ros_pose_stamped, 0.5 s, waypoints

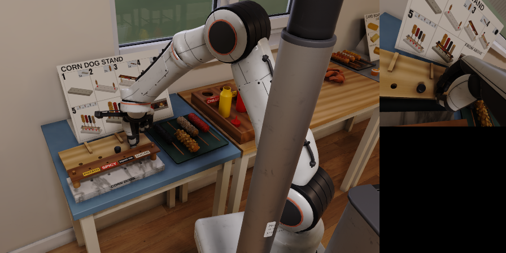R 607 313 43, 1 0 -100, 100 -7 1, 15, tips 22 49 175, 33 87 178, 9 85 177, -14 57 89, -30 56 79. Base. Camera -327 346 749, 80 -21 -56, -23 -97 4
pose: {position: {x: 0.6066, y: 0.3131, z: 0.0434}, orientation: {x: 0.733, y: 0.680, z: 0.003, w: 0.003}}
gripper: {position: 0.0153}
thumb: {thumb_x: 0.0218, thumb_y: 0.0491, thumb_z: 0.1754}
index: {index_x: 0.0334, index_y: 0.0866, index_z: 0.1777}
middle: {middle_x: 0.0089, middle_y: 0.0848, middle_z: 0.1775}
ring: {ring_x: -0.0140, ring_y: 0.0571, ring_z: 0.0885}
little: {little_x: -0.0298, little_y: 0.0562, little_z: 0.0793}
base: {forward: 0.0000, left: 0.0000, turn_left: 0.000}

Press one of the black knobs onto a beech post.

pose: {position: {x: 0.6005, y: 0.3083, z: 0.0741}, orientation: {x: 0.733, y: 0.680, z: 0.004, w: 0.003}}
gripper: {position: 0.0002}
thumb: {thumb_x: 0.0218, thumb_y: 0.0571, thumb_z: 0.1734}
index: {index_x: 0.0332, index_y: 0.0802, index_z: 0.1759}
middle: {middle_x: 0.0089, middle_y: 0.0796, middle_z: 0.1755}
ring: {ring_x: -0.0138, ring_y: 0.0586, ring_z: 0.0808}
little: {little_x: -0.0303, little_y: 0.0582, little_z: 0.0733}
base: {forward: 0.0000, left: -0.0002, turn_left: 0.000}
